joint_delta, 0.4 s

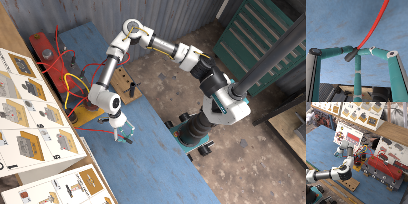R joints 113 50 -114 97 -57 66 -2, 524 -95 68, -9 42 -90, -79 -58 -19, 9, tips 0 -17 199, 4 6 196, -6 6 197. Torso joints 275. Camera 664 140 1218, -29 -28 -91, -87 47 13

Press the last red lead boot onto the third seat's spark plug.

R519618566529625501471521t500536484i479476485m521475486 T502
